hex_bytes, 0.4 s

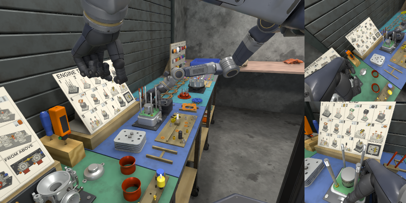R -23 380 864, -22 85 -49, -91 0 41, 71, tips 15 -11 124, 15 107 123, 6 44 74, -10 40 66, -22 40 59. L -89 101 364, 12 98 13, 72 0 -70, 8, tips 17 -31 106, 18 -63 107, 7 -44 74, -10 -40 66, -22 -39 59. Base. Camera 457, -1 37 93, 100 4 0

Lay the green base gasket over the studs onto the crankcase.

9A17FF56A8008008004588008008007FB7EE804800800800800800800800800800800800800800800800ECB800800800800800800800800800800800800800800800800800800
